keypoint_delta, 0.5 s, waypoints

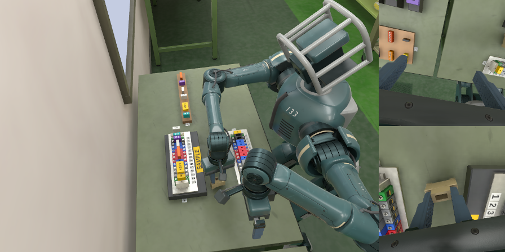R 38 978 642, -1 100 0, -94 -1 -34, 29. L 109 749 382, 0 100 1, -8 -1 100, 110. Base. Camera 1028, -5 73 68, 100 7 0

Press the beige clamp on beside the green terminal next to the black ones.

R505458513492500497510500505 L500500500 B500500500
